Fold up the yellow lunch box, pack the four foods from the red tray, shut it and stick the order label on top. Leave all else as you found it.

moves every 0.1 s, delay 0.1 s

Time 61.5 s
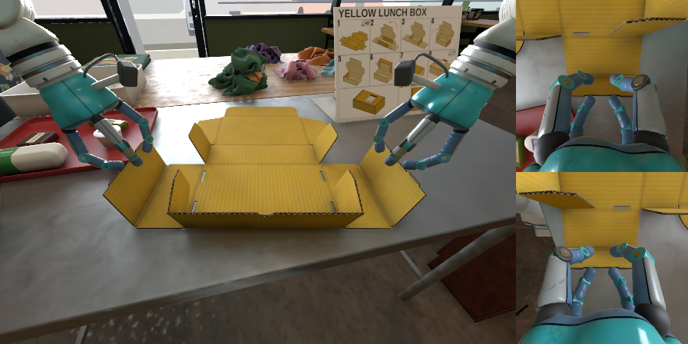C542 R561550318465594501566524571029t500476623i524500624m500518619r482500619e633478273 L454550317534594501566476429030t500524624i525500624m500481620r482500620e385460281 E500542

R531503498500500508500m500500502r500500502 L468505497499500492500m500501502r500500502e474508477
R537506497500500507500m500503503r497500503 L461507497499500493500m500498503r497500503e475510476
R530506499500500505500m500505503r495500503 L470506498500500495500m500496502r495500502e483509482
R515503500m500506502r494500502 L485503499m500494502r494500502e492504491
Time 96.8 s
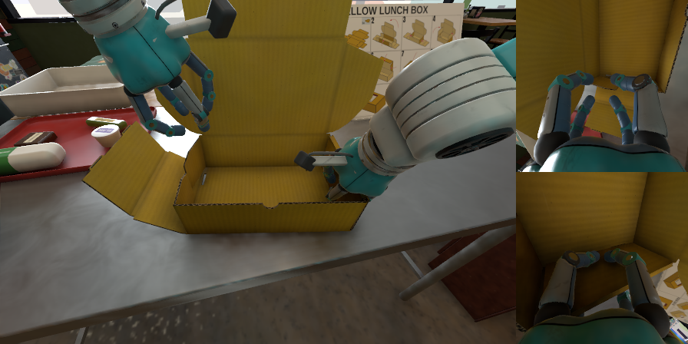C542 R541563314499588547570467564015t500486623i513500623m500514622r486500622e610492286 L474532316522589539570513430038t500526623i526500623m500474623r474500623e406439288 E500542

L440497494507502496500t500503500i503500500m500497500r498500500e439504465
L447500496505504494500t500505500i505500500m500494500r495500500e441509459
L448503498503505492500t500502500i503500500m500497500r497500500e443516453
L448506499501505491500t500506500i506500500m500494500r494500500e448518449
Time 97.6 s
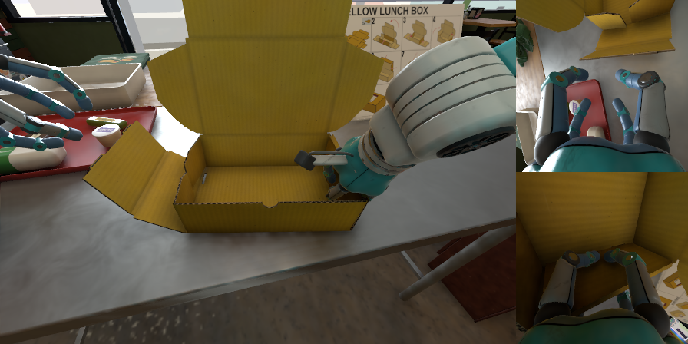C542 R542563314499588547570467564015t500486623i513500623m500514622r486500622e610492286 L437534315543579542564506424055t500534623i534500623m500466623r466500623e370445257 E500542

hold
L500501499
L503512499500500498500
L505528499500501497500
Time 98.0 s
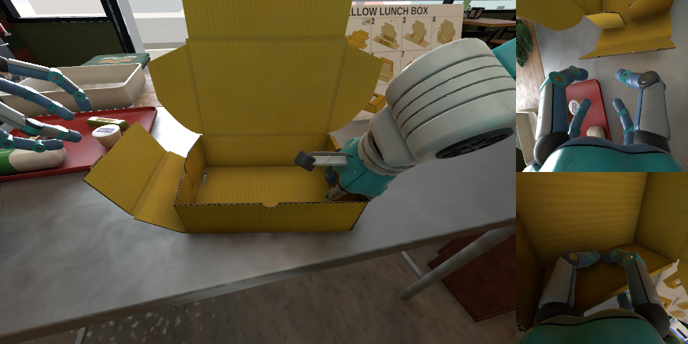C542 R541563314499588547570467564015t500486623i513500623m500514622r486500622e610492286 L437536315544579542564505424055t500534623i534500623m500465623r466500623e369447258 E500542

L506535499500501497500
L508532500501501496500
L513521499501501497500
L517510499
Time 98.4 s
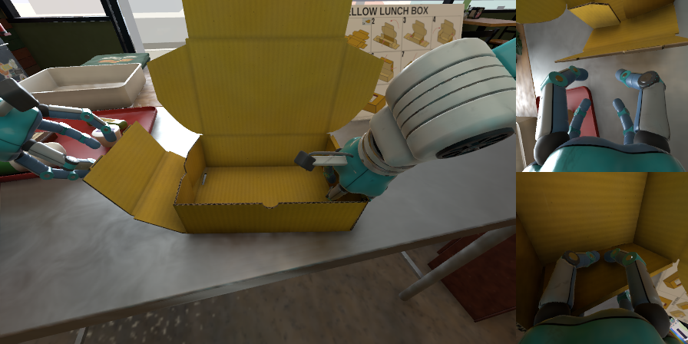C542 R542563314499588547570467564015t500486623i513500623m500514622r486500622e610492286 L441550315549577542563502422055t500534623i534500623m500465623r466500623e369462262 E500542

L519501500
L520496500
L519492500
L518490499500500501500
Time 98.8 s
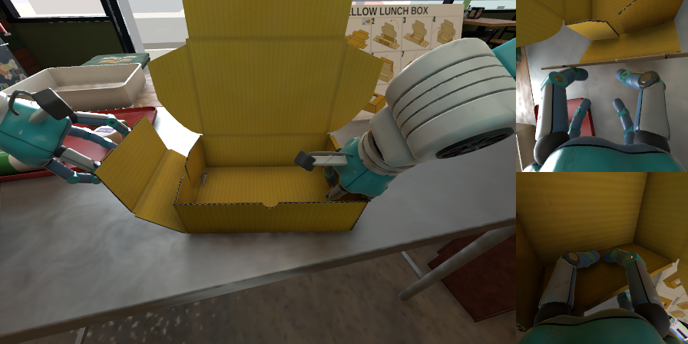C542 R542563314499588547570467564015t500486623i513500623m500514622r486500622e610492286 L450549315549577542563502422055t500534623i534500623m500465623r466500623e371466265 E500542

L517488499500499502500
L517488499500499502500
L519487500500499502500
L522488500500499502500
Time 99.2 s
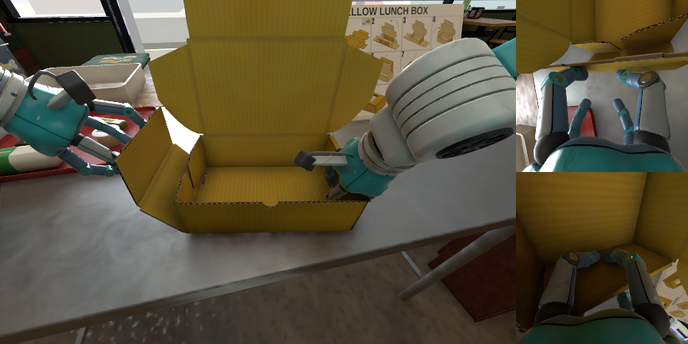C542 R542563314499588547570467564015t500486623i513500623m500514622r486500622e610492286 L457545315546578542564504423055t500534623i534500623m500465623r466500623e375465270 E500542

L525490500500498503500
L525492500500498503500t500501500
L526495499500498504500
L526498499500498504500
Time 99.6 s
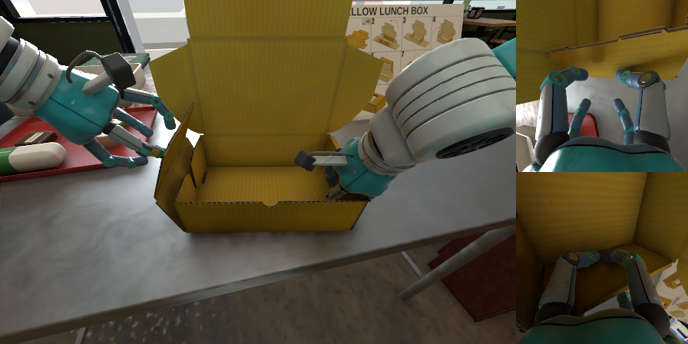C542 R542563314499588547570467564015t500486623i513500623m500514622r486500622e610492286 L468542315541580543566507425055t500534623i534500623m500465623r466500623e382467278 E500542

L524505499500496507500
L522510499500494510500
L516516498500493513500
L509520497500492515500t500500501i498500500m500502500r501500500
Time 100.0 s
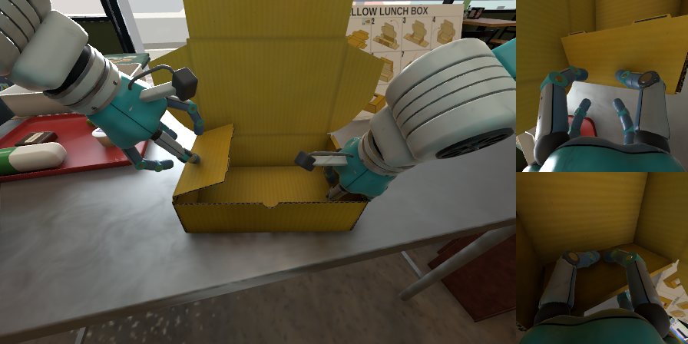C542 R542563314499588547570467564015t500486623i513500623m500514622r486500622e610492286 L477546315526585545569516430053t500532622i534500623m500465623r466500623e396472288 E500542

L505523497500493513500t500498500i495500499m500506499r506500499e535513516
L504524497500494511500t500494499i489500497m500512497r512500497
L502522497500496509500t500488496i480500493m500520493r520500493
L501519497500497506500t500482493i474500489m500526489r526500489
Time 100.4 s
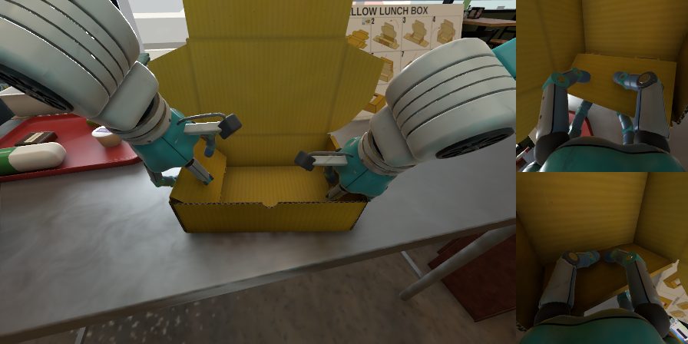C542 R541563314499588547570467564015t500486623i513500623m500514622r486500622e610492286 L478556314507588547572528436038t500527621i525500621m500475621r475500621e409478293 E500542

L500513497500498504500t500480491i472500486m500528485r528500485
Ri496500498m500497499 L500509497500499502500t500484493i483500491m500521489r521500489
L500509496499499502500t500488494i484500492m500517491r518500491
L500510496t500489494i483500491m500517491r517500492
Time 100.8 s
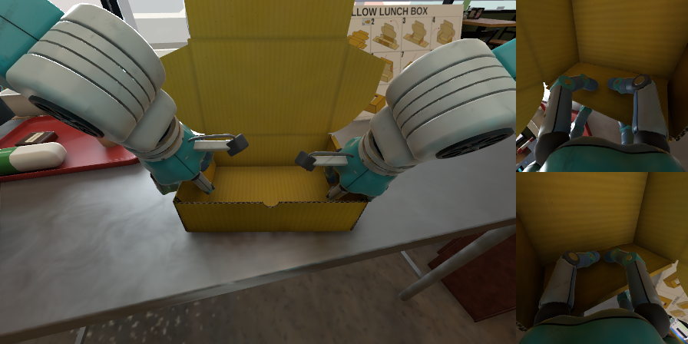C542 R542563314499588547570467563015t500486623i513500623m500515623r485500623e611492286 L478558314501588548572532438021t500519619i517500618m500484618r484500617e412480294 E500542

L500510496499500501500t500487493i479500488m500519488r520500490
L499510495t500487493m500519488r519500490
L499509494498499500500i478500487
L499509494
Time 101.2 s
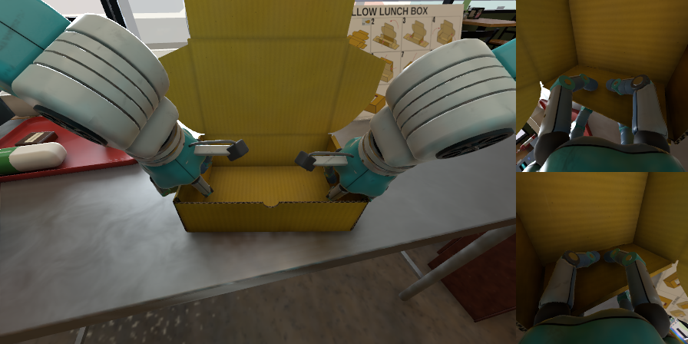C542 R542563314499588547570467564015t500486623i513500623m500515623r485500623e610492286 L477559313500588548572534439015t500517618i517500618m500488617r487500615e412481294 E500542

Rt500502499 L499509493
Rm499496498 L498509493498500500500
Rm499496498
Rm499496498
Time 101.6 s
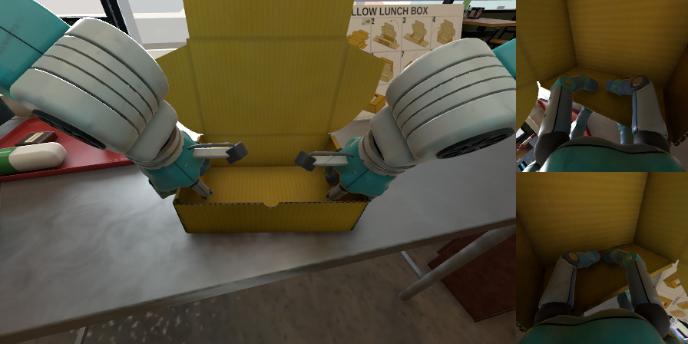C542 R542563314499588547570467564015t500486622i513500623m500515622r485500623e610492286 L477560313499588548572534439013t500516617i517500618m500489616r489500615e412481294 E500542

hold
L498508495
hold
hold
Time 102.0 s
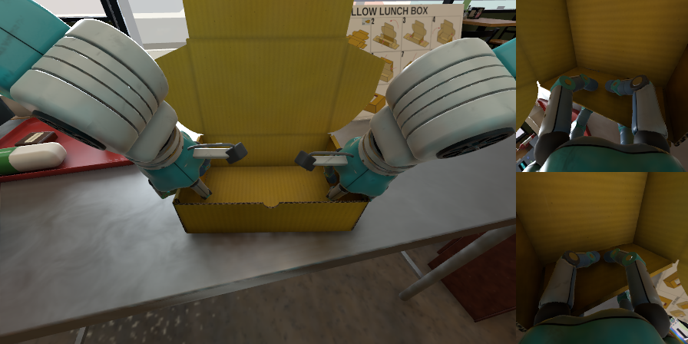C542 R542563314499588547570467564015t500486622i513500623m500515622r485500623e610492286 L477560313499588548572534439012t500515617i517500618m500490616r489500614e412481294 E500542

Rm499496498
Rm499496498
Rm499496498
Rm499496498
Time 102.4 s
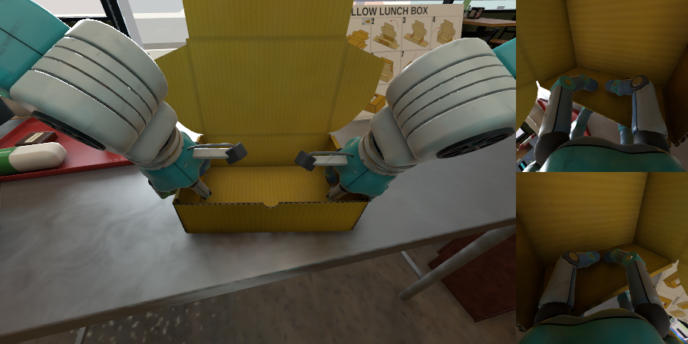C542 R542563314499588547570467564015t500486622i513500623m500515622r485500622e610492286 L477560313499588548572534439012t500515617i517500618m500490616r490500614e412481294 E500542

Ri497500499m499497499r504500499
Rt500501500i499500500m500499500r502500500
Rt500499500i501500500m500501500r499500500
Rt500498500i502500500m500502500r498500500
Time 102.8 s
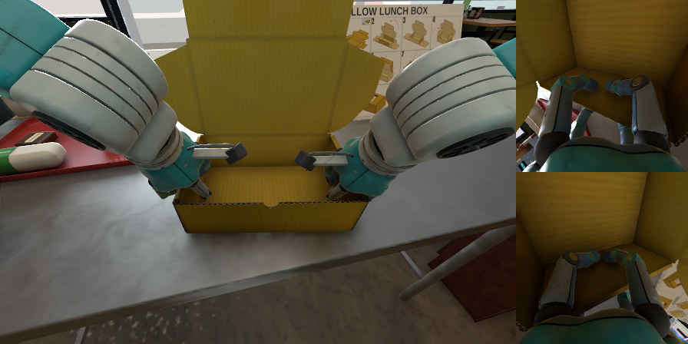C542 R542563314499588547570467564016t500486623i514500623m500515623r485500623e610492286 L477560313499588548572534439012t500515617i517500618m500490616r490500614e412481294 E500542

Rt500496500i503500500m500503500r497500500
R499499500t500495500i504500500m500504500r496500500
Rt500493500i509500500m500508500r492500500
Rt500494500m500509500r491500500
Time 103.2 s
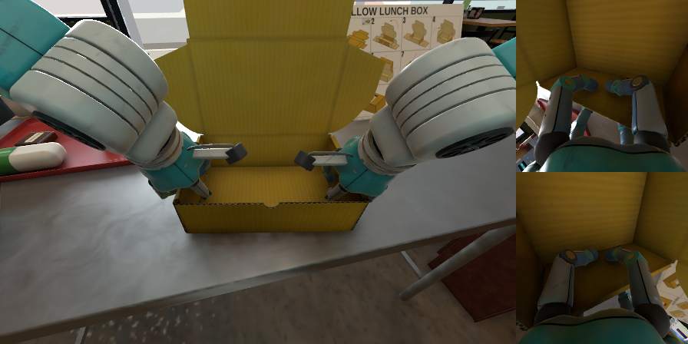C542 R541563314499588547570467564025t500481623i518500623m500519623r481500623e610492286 L477560313499588548572534439012t500515617i517500618m500490615r490500614e412481294 E500542

Rm500506500r494500500
Rm500502500r498500500
R500498499i501500500m500499500r501500500
R501485498497500500500t500503500i495500499m500496499r505500499
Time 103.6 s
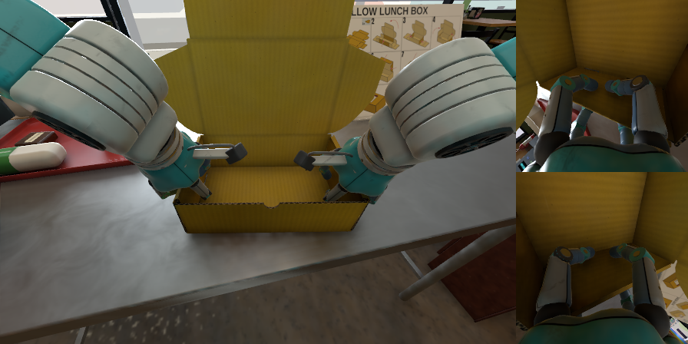C542 R541562314499589546570467564034t500477623i524500623m500524623r476500623e610492286 L477560313499588548572534439012t500515617i517500618m500490615r490500614e412481294 E500542

R502468497493500500500t500500501i499500500m500499500r501500500
R503460496490500499500t500502499i497500499m500498499r503500499
R502459496489500500500t500501501i499500501m500499501r501500501
R491465501490500503500t500502499i498500499m500498499r503500499
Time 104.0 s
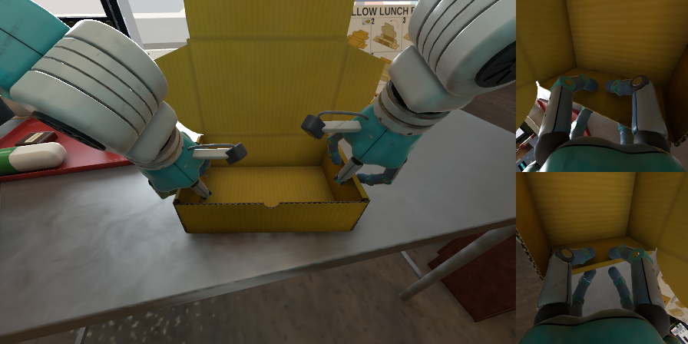C542 R542546312498594533570477568030t500479623i521500623m500522623r478500623e613481288 L477560313499588548572534439012t500515617i517500618m500490615r490500614e412481294 E500542

R477475508491499507500t500500501i500500501m500501501r500500501
R464484513492499511500t500503500i497500500m500496500r503500500
R456489516493499513500t500504501i497500501m500497501r504500501
R453492517493499512500t500505500i495500500r505500500
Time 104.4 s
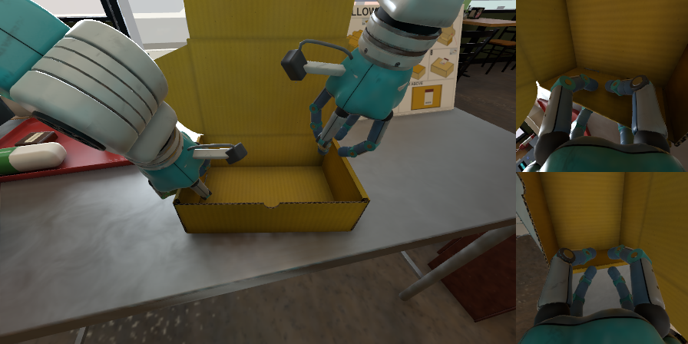C542 R528540317485596523571494571026t500481623i519500623m500520623r480500623e607479292 L477560313499588548572534439012t500515617i517500618m500490615r490500614e412481294 E500542

R453493516494499511500t500505500i495500500m500496500r505500500
R453496514495499508500t500505500i495500500m500495500r506500500
R453499511496499504500t500505500i495500500m500495500r505500500
R453501508497500500500t500505500i495500500m500495500r506500500
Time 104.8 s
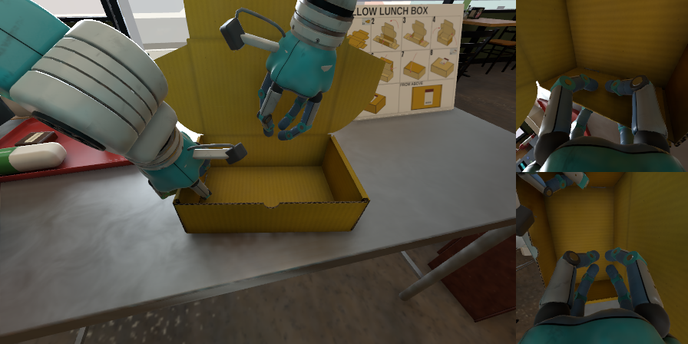C542 R507539323473595514569509571016t500487623i514500623m500516623r486500624e591482296 L477560313499588548572534439012t500515617i517500618m500490615r490500614e412481294 E500542

R453503506498500498500t500506500i494500500m500495500r506500500
R453505505498499496500t500505500i494500500m500495500r506500500
R454506504498499496500t500506500i494500500m500495500r506500500
R462509503499500495500t500505500i494500500m500495500r506500500
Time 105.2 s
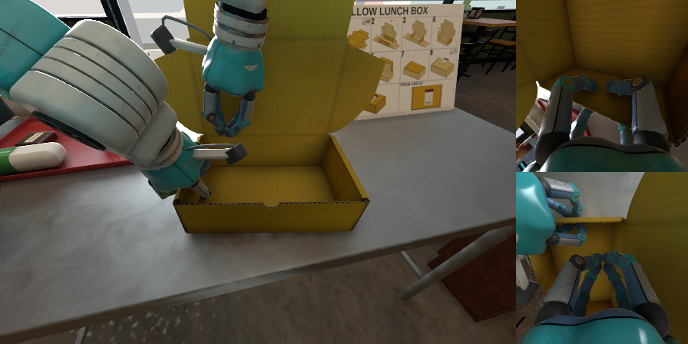C542 R487541325478597510569509572005t500492624i509500624m500511623r491500624e567482298 L477560313499588548572534439012t500515617i517500618m500490615r490500614e412481294 E500542

R471513501500500495500t500505499i494500499m500494500r506500499
R484509500501500497500m500494499
R495502500i494500497m500497498r506500497
R500499500t500507496i491500495m500494496r510500495
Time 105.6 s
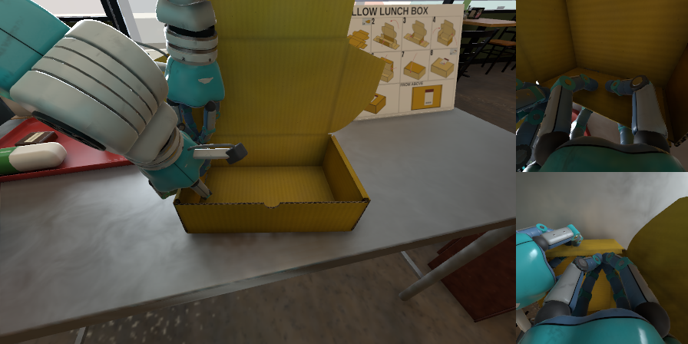C542 R479545325483598510570505572002t500493625i508500625m500508624r492500625e555483295 L477560313499588548572534439012t500515617i517500618m500490615r490500614e412481294 E500542

hold
Rt500508496i490500495m500493497r510500495
hold
R500499499t500507496i491500495r509500495
R499498498
R499498498i492500495
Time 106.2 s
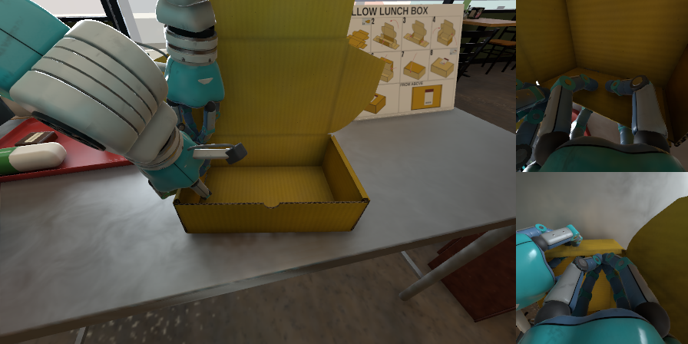C542 R479545325483598510570505572001t500494625i507500625m500508624r493500625e555483296 L477560313499588548572534439012t500515617i517500618m500490615r490500614e412481294 E500542

Ri492500496
Rt500506497r508500496
Ri492500496
R500500499
R500504499
R500509498
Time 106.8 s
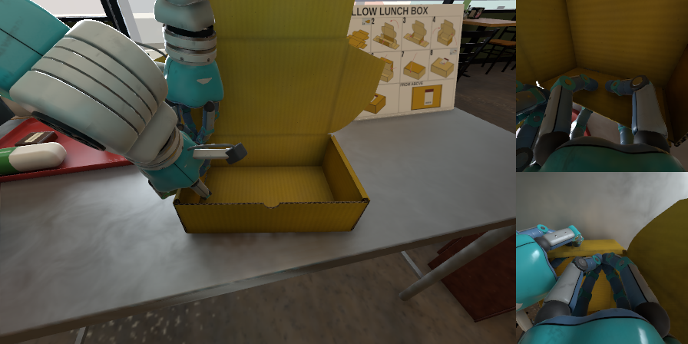C542 R479545325482598510570505572001t500494624i507500625m500508624r493500625e555483295 L477560313499588548572534439012t500515617i517500618m500490615r490500614e412481294 E500542

R500510499i493500496r507500496
R500507500
R501506500t500509494i486500491m500488492r514500491
Rt500514490i479500485m500481487r521500485
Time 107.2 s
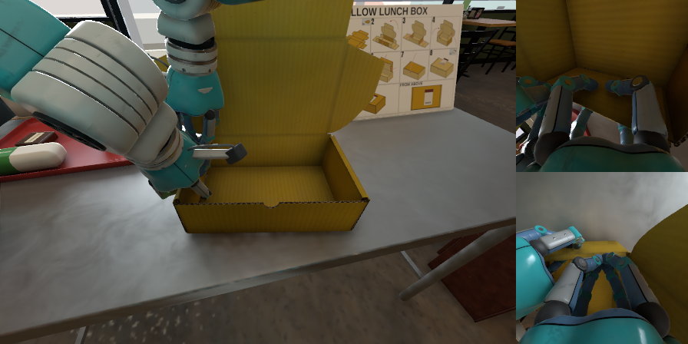C542 R478548325482598510570505572000t500495624i507500624m500508624r493500625e555485295 L476560313499588548572534439012t500515617i517500618m500490615r490500614e412481294 E500542

R501506501t500514490i479500485m500480486r522500484
Rm500481487r520500485
Rt500512492i482500487m500484489r519500487 Lt500492496i482500490m500511494r511500495
R502508501t500510494i484500490m500487492r516500490 Lt500498499i490500495m500503498r503500500
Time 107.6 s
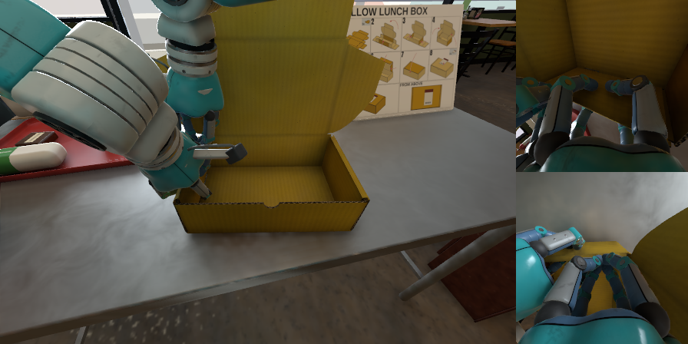C542 R478548324482598510569506572000t500495622i506500623m500506622r494500623e555485295 L477560313499588548572534439012t500515617i517500618m500490615r490500614e412481294 E500542

R503510501t500509496i486500493m500489494r514500493 L498508496t500502501i495500498m500498501r498500503
R504513501t500508497i488500494m500491495r513500494 Lt500505502i499500500m500494503r494500504
R504515501i489500495m500492496r512500494 L498507497t500507503i503500502m500492504r492500504
R504516501t500507497m500493496r511500494 L498503499t500502502i500500502m500497503r498500502
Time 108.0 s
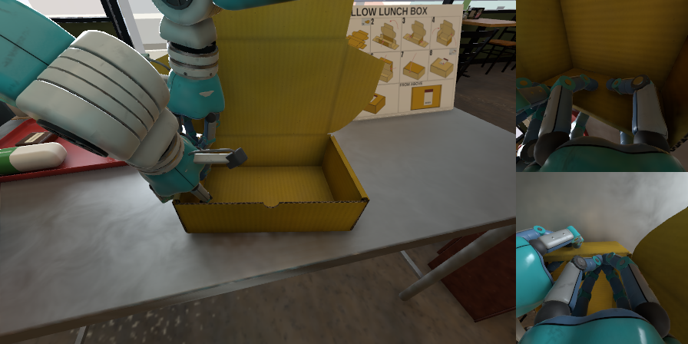C542 R478549325481598510569506572000t500495623i507500624m500507623r493500624e556485295 L477562312499588547572533439021t500520619i518500619m500485618r485500618e412483294 E500542

R505517501i490500495r511500494 Lm500498502r498500502
R505517501t500506498m500493497r511500495 L499501501t500499501i499500501m500499502r499500502
Ri490500496
Rm500494497
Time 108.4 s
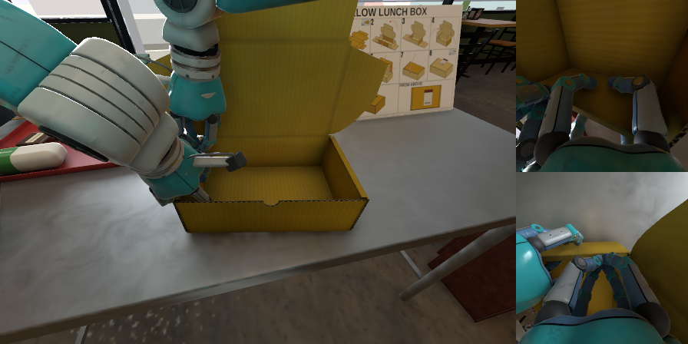C542 R479549325480597511569506572000t500495623i507500624m500507623r493500625e556486296 L476563312499588547572533439024t500520621i519500621m500482621r483500621e412483294 E500542

Rr510500495 L499500502t500499501
Li499500500
Ri491500496
Li498500500
hold
Lt500499500r501500501
R505513501
R505508501m500494497
R505503501t500503499i493500497m500496498r507500496 L499499501t500498500i498500500m500501500
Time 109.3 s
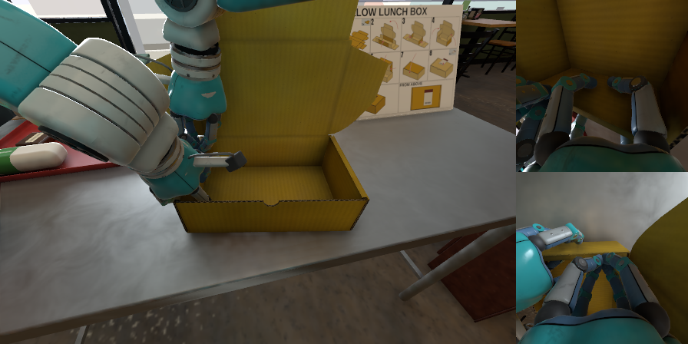C542 R479549324481598510569506572000t500495624i507500625m500507623r493500625e557485295 L476563312499588547572533439023t500519622i519500621m500482621r483500622e412483294 E500542

R504499501t500500499i498500498m500499499r502500497
R503494501t500496499i502500498m500502500r498500498
R501489500t500498499i501500498m500501500r499500498 L500498500i498500500m500501500r501500499
R501487499t500497499i503500499m500502500r498500499 Lt500499500i498500500m500501500r502500500
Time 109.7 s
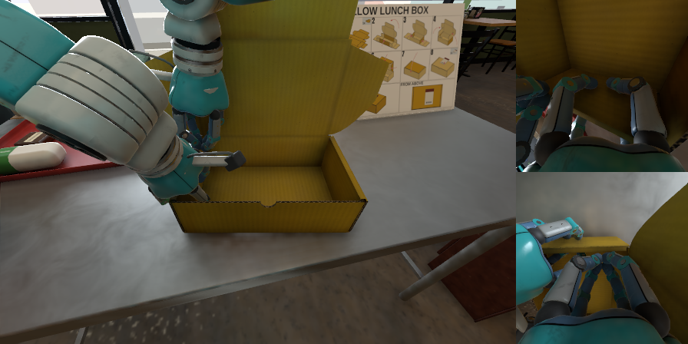C542 R480547325482598510570505572004t500492623i509500624m500509623r491500624e557484296 L476562312499588547572533439021t500518622i517500621m500483621r483500622e412482294 E500542

R505487498t500497500m500503500r497500500 L501497499
R523486495501500503500t500496500i504500500m500504500r496500500 L501495498i499500500m500500501r500500501
R542485491502500505500t500496500 L501492497t500503501i503500501m500496502r496500501
R553484488502500506500t500496500i505500500m500505500r496500500 L502490497t500505501i505500501m500494502r494500501
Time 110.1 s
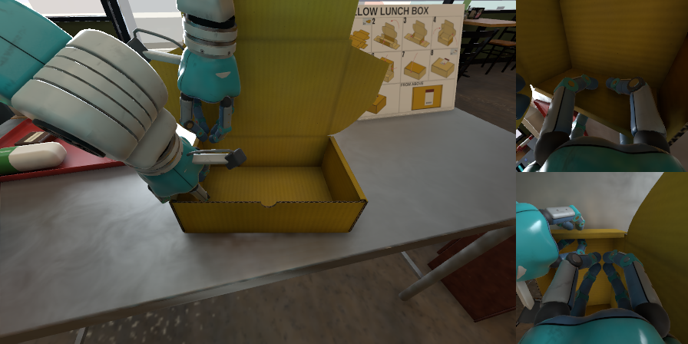C542 R490541323479597512570506572011t500488623i512500623m500512623r488500623e571481298 L476561311499588547572533439021t500517622i517500622m500483622r484500622e412482294 E500542

R553485487501500506500t500497500 L502489497t500506501i507500501m500493501r493500501
R552486486501500505500t500495500i505500500m500505500r495500500 L501488497499500500500t500505500i506500501
R552487486502501503500 L501485497498500500500t500504500i505500501m500496500r495500500
R551488485502501499500t500495500i505500500m500505500r495500500 L501481497496500500500r497500500
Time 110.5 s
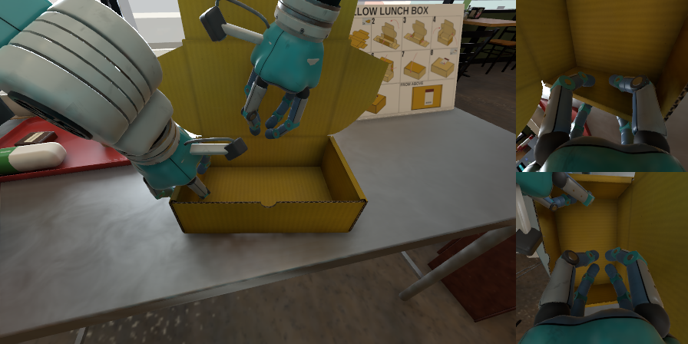C542 R513535318472595515569509571020t500483623i517500623m500517623r484500623e598479295 L477556310499589545572532438034t500524623i523500623m500477623r477500623e411478294 E500542

R551490484502500496500r496500500 L500477498494500500500t500502500i503500500m500497500r497500500
R551492483502500494500t500496500i505500500m500505500r495500500 L500475498492500500500
R552493483502501493500t500497500r496500500 L498473497491500500500t500502500i502500500m500497500r498500500
R552493482502501494500t500495500i505500500m500505500r495500500 L488473493492500499500i502500500m500498500r498500500
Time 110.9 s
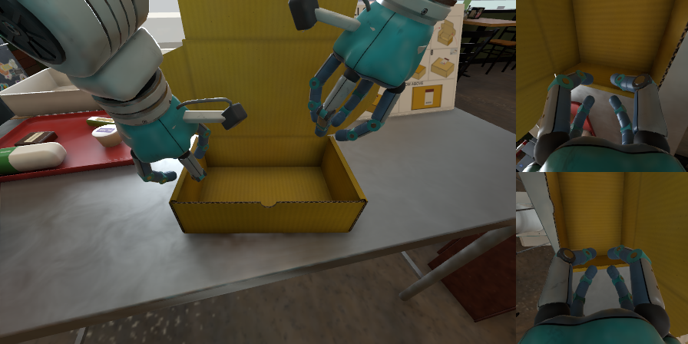C542 R536532311479596519570501571029t500479623i521500623m500521623r479500623e617473287 L477545309499594535572525435038t500526623i526500623m500474623r474500623e409470294 E500542

R552493482501500494500r496500500 L475474488493500498500t500503500i503500500m500498500r497500500
R553494482500500494500t500495500i505500500m500505500r495500500 L460474482493500497500i502500500
R553494482500500495500r496500500 L450473478494500496500t500503500i503500500m500497500r497500500
R554494482500500495500t500495500i505500500m500505500r495500500 L445474476495500495500e442471453
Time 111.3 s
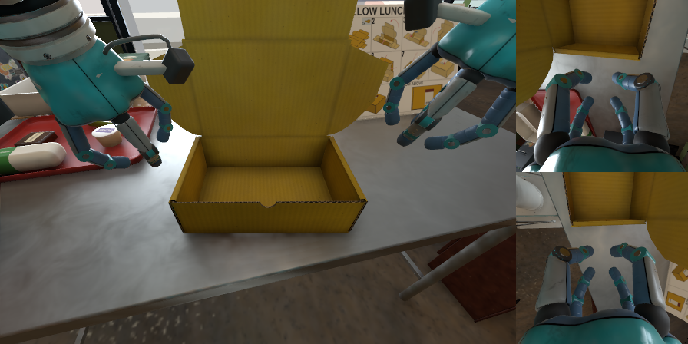C542 R559530304487597521571495571039t500473623i526500623m500526623r474500623e635466272 L461534302504597526573515433043t500529623i528500623m500472623r471500623e390460284 E500542

R549494483500500495500r496500500 L450476477495500496500m500498500e449474449
R530496489 L469485485496500498500e469485465
R510498497 L490495495
hold
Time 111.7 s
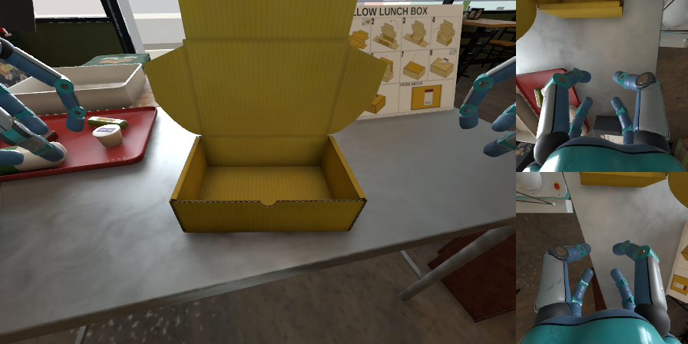C542 R573528299491597521570492571046t500470623i529500623m500529623r470500623e643461260 L447528296508597521573508432046t500530623i530500623m500470623r470500623e376452270 E500542

R500500501 L500499501500500500500
hold
hold
L477501512498487499500t500501500i501500500m500499500r499500500
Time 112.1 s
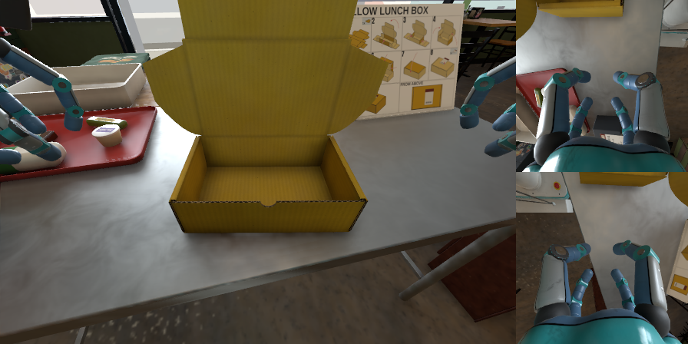C542 R573528299491597521570492571046t500470623i529500623m500529623r470500623e643461260 L447528296508597521573508432046t500530623i530500623m500470623r470500623e375452269 E500542

L454502525497475498500t500502500i502500500m500498500r498500500
L444502528497471497500
L444503527497471497500t500503500i503500500m500497500r497500500
L446505529497470497500
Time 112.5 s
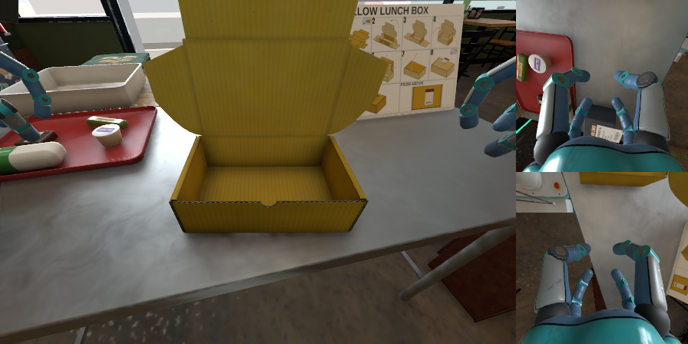C542 R573528299491597520570492571046t500470623i529500623m500529623r470500623e643461260 L425529308505598519594502467050t500532623i532500623m500468623r468500623e368452257 E500542

L447508529498470498500t500503500i503500500m500497500r497500500e495499490
L446511529498470498500
L447513528498471499500t500502500i503500500m500497500r497500500
L448515528499471499500i502500500m500498500
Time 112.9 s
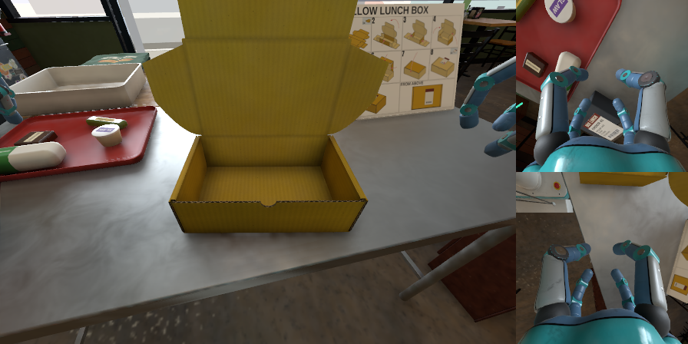C542 R573528299491597520570492571046t500470623i529500623m500529623r470500623e643461260 L402534321500599516599498511056t500535623i535500623m500465623r465500623e366453255 E500542

L449515529499471499500t500502500i503500500m500497500r497500500
L448514528499470499500i502500500m500498500r498500500
L448515528500470499500t500503500i503500500m500497500r498500500
L448515529501471500500i502500500m500498500r498500500
